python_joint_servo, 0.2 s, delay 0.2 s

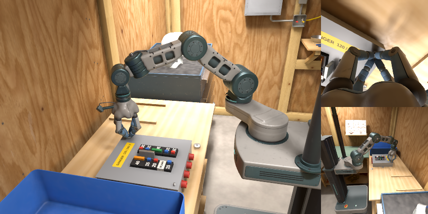R joints 46 -71 43 71 0 67 131, 609 84 95, 0 0 -100, -27 -96 0, 10, tips 0 -14 153, 15 0 154, 0 15 154, -14 0 154. Torso joints 578. Base. Camera 202 931 704, 26 -84 -47, -96 -26 -6
arm.servo_j([0.810, -1.247, 0.747, 1.235, -0.007, 1.163, 2.292])
arm.gripper.move(0.010)
arm.move_thumb(0.000, -0.014, 0.153)
arm.move_index(0.015, 0.000, 0.154)
arm.move_middle(0.000, 0.015, 0.154)
arm.move_ring(-0.014, 0.000, 0.154)
torso.move(0.578)
base.move(0.000, 0.000, 0.000)

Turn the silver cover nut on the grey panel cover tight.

arm.servo_j([0.780, -1.219, 0.737, 1.263, 0.005, 1.146, 2.747])
arm.gripper.move(0.000)
arm.move_thumb(0.000, 0.001, 0.144)
arm.move_index(-0.012, 0.000, 0.136)
arm.move_middle(0.000, -0.011, 0.136)
arm.move_ring(0.012, 0.000, 0.136)
